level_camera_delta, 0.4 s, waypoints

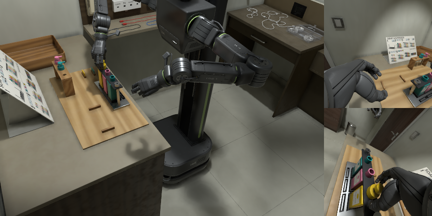R -266 732 1149, -1 100 -1, -11 -1 -99, 44, tips 12 11 105, 20 68 105, 5 67 105, -8 34 55, -18 33 50. L -56 638 837, -34 76 56, 85 0 52, 36, tips 12 -15 104, 20 -63 106, 5 -63 106, -9 -34 56, -18 -33 50. Base. Camera 1698, 3 66 75, 100 -4 0

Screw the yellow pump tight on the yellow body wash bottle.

R500503499500502500488t500507500i500493500m500493500r500500500l500500499 L500500500t500501501m500499500l500500500 B500500500
